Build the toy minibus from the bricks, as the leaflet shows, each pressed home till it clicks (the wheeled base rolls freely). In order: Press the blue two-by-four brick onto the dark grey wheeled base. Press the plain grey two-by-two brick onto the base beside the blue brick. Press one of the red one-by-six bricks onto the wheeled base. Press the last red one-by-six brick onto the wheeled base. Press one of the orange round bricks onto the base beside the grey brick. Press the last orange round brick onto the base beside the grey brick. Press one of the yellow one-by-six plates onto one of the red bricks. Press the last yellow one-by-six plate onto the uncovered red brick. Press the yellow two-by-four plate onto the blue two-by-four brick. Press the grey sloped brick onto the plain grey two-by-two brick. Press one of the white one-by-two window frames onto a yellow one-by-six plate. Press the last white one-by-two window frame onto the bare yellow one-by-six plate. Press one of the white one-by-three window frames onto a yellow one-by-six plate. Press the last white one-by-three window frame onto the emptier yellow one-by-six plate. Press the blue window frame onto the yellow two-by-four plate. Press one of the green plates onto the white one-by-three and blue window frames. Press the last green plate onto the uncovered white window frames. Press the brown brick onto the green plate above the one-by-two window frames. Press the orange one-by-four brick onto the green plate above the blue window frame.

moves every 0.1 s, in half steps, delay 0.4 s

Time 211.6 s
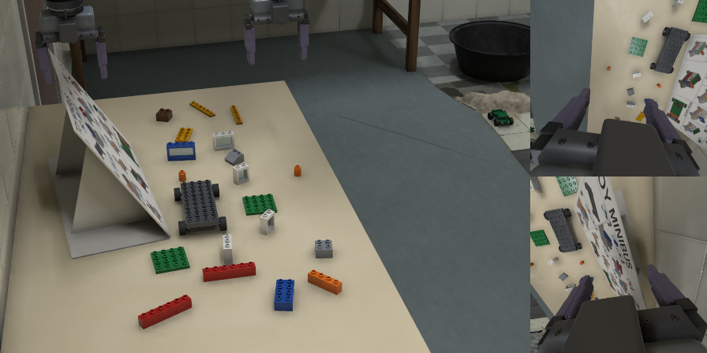C530 R403662624500600500402500481094e396617714 L499664644500600500402500482094e511616734

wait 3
Re510500500
hold
R501500502500500500460 L501500502500500500483
R502502513500500500460 L509504506500504500500
R507506530500500500460e511508524 L520510513500508500500
R514512555e516514548 L539518525500514500500
R519516578500500500460e514518572 L556526538500522500500
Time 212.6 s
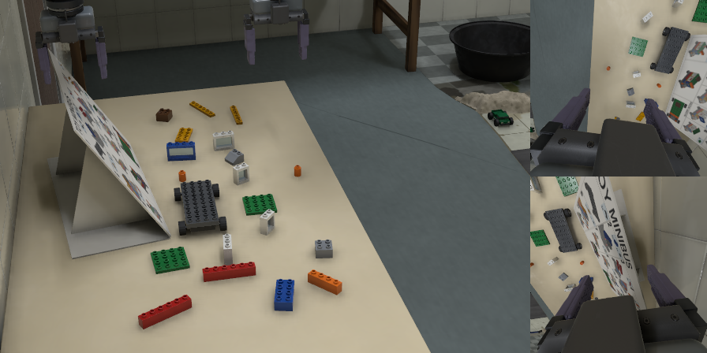C530 R404662624500600500402500481094e398617714 L499664644500600500402500482094e511616734

R522520596500500500469e508518590 L571534547500528500500
R526520601 L576538550500530500500
R526520601 L577536552500530500500
R526520603 L579536551500530500500
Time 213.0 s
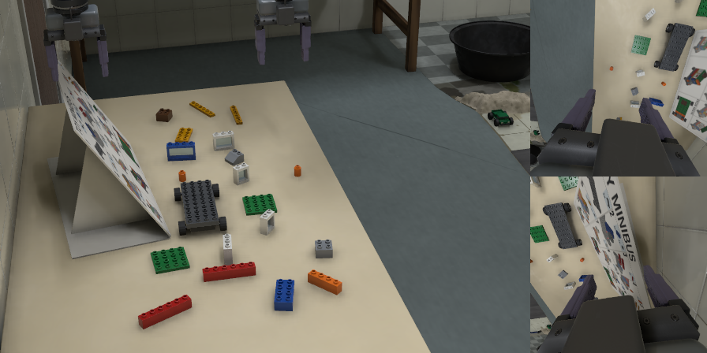C530 R405663630500600500402500481076e400619720 L504666647500600500401500488077e512617737

R526520603 L579538551500530500500
R526520601 L576536550499530498500
R526520601 L577536552499530498500
R524520602 L579536551502530499500
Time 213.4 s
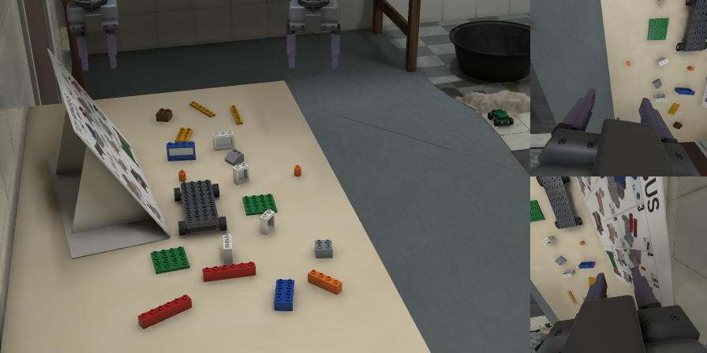C530 R411668652500600499402500481045e400622741 L520673658500600500400500510077e515620748

R524522602 L579538551502530499500
R526522601502500499500 L577536549500532500500
R526520603 L577536552500532500500
R526518601 L577536549500530500500
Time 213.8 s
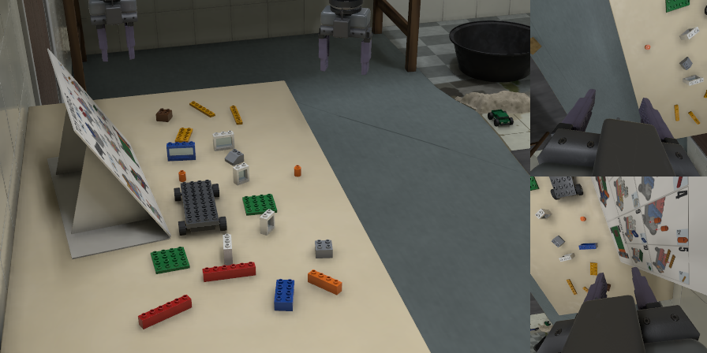C530 R416672674500600499402500481045e394620762 L537681669500600500406500533077e517621757

R524520595 L572534546500526500500
R522520582 L562528539500524500500
R513524553 L545520529499518498500
R507524522 L526512518499510498500
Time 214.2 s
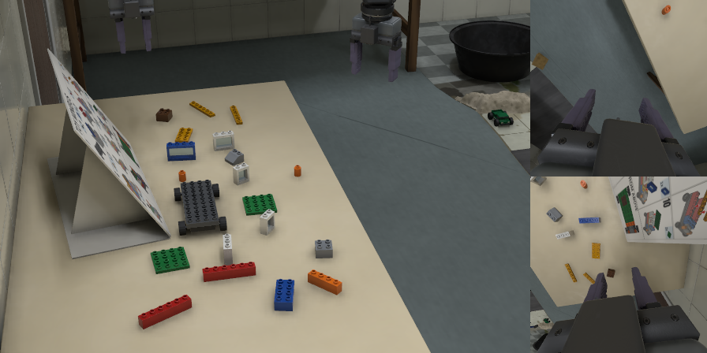C530 R422676697500600500402500481045e379614776 L555690681500600500416500555077e521622761

R502516506 L512506509500504500500
hold
hold
hold
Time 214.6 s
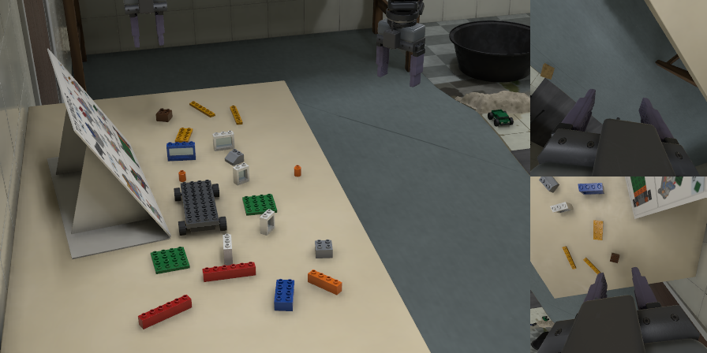C530 R426681715500600500402500481045e359608773 L568696689500600500427500569077e527621763

hold
hold
hold
hold
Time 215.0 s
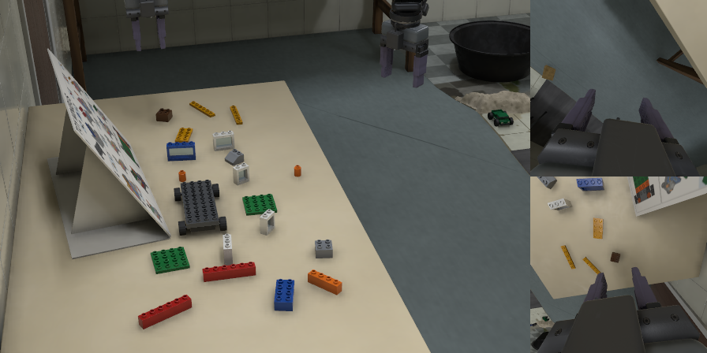C530 R426683716500600500402500481045e359608772 L570697690500600500429500570077e528621764

B501500499
B501501498
B502502497
B503502496
B504502495
B504502493
B505503492
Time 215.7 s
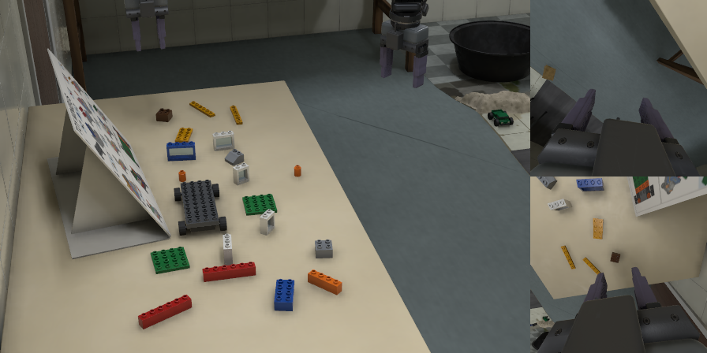C530 R426683715500600500402500481045e359608772 L570697690500600500429500570077e528621763

B505503492
B506504491
L500500500 B507504490
B507504489
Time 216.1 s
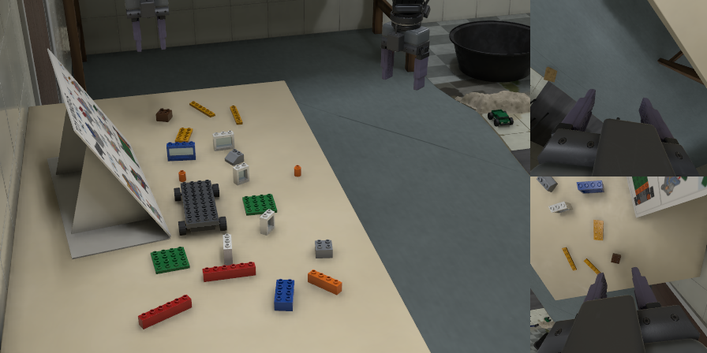C530 R427683714500600500401500483045e360608772 L570697687500600500430500571077e529621761

B507505488
B508505487
B509505487
B509505487
